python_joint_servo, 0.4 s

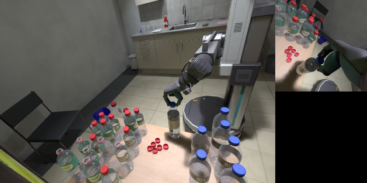R joints -86 98 307 -38 -100 90, 209 775 965, 0 0 -100, 99 -17 0, 24, tips 10 28 121, 24 66 123, 6 67 122, -8 30 74, -17 31 66. Torso joints 553. Camera 60 1276 1409, 47 -70 -54, -88 -44 -20
arm.servo_j([-1.509, 1.715, 0.307, -0.657, -1.751, 1.567])
arm.gripper.move(0.024)
arm.move_thumb(0.010, 0.028, 0.121)
arm.move_index(0.024, 0.066, 0.123)
arm.move_middle(0.006, 0.067, 0.122)
arm.move_ring(-0.008, 0.030, 0.074)
arm.move_little(-0.017, 0.031, 0.066)
torso.move(0.553)

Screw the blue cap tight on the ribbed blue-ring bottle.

arm.servo_j([-1.508, 1.714, 0.307, -0.655, -1.752, 1.568])
arm.move_thumb(0.011, 0.027, 0.121)
arm.move_index(0.023, 0.067, 0.123)
arm.move_middle(0.007, 0.068, 0.123)
arm.move_ring(-0.008, 0.030, 0.073)
arm.move_little(-0.017, 0.032, 0.066)
